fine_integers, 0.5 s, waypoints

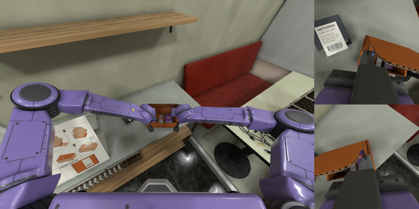R 532 -125 133, 62 -1 -78, -9 -100 -5, 2. L 531 61 132, 62 2 -78, 9 -99 5, 2. Base. Camera 128 0 682, 65 0 -76, 0 -100 0
53191,-12482,13261,-29459,1507,-10272,182,53119,6081,13227,29466,1597,10321,184,0,0,0

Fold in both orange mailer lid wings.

53403,-12468,13689,-29590,1618,-9854,11,53340,6016,13659,29617,1683,9950,0,-1,0,3
